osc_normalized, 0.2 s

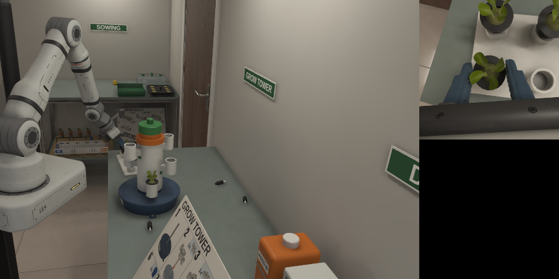R 99 562 863, 35 45 -82, 78 -62 -1, 40. Base. Camera 899 -809 1509, -26 90 -36, 95 30 6

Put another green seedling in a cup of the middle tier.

[0.000, 0.000, 0.000, 0.000, 0.000, 0.000, 0.34, 0.000, 0.000, 0.000]
